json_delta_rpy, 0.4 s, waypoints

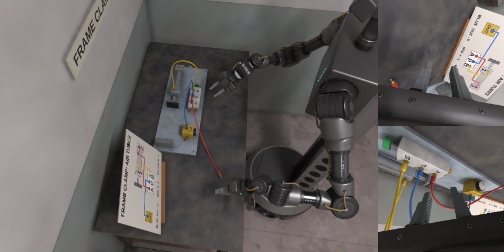R 586 54 156, 58 45 -68, -80 49 -35, 36. L 334 566 138, 70 27 -66, 55 38 74, 34. Base. Camera 285 1009 1389, 23 -48 -85, -90 -43 0

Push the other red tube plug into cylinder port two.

{"right": {"position": {"x": -23.7, "y": -3.4, "z": 15.6}, "rotation": {"roll": -21.1, "pitch": -9.8, "yaw": 29.7}}, "left": {"position": {"x": -0.2, "y": 0.2, "z": -0.1}}}
